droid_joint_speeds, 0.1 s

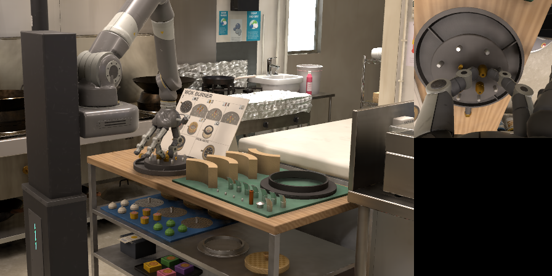R joints -23 43 11 114 -22 31 -155, 455 253 72, -5 -1 -100, -98 -20 5, 16, tips 0 -21 176, 30 124 157, 0 18 177, -30 124 157. Torso joints 887. Camera -743 -1751 632, 56 80 -21, 82 -57 1

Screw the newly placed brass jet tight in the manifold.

[-0.09, -0.01, -0.15, 0.01, 0.40, -0.10, 0.82, 1.00, 0.000, 0.000, 0.000, 0.000, -0.017, 0.013, 0.000, 0.000, 0.000, 0.000, -0.019, 0.015, -0.001]
